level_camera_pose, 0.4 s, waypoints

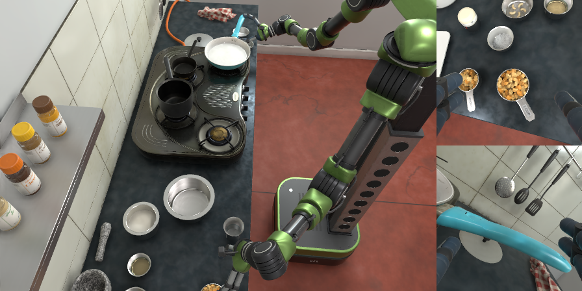R 130 1132 1663, -94 -5 32, 27 -68 68, 110, tips 0 -64 145, 12 63 147, -12 63 147. L 9 1080 321, -51 84 -19, -3 21 98, 102, tips 0 60 146, 12 -59 147, -12 -59 147. Camera 1226, 0 80 60, 100 0 0
R533783666406495532527432568110t500500500i500500500m500500500 L502770330449584481497521598102t500500500i500500500m500500500

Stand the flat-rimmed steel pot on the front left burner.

R552778659406495532527432568126t500489500i500511500m500511500 L498779347455586476465508593069t500482500i500518500m500518500
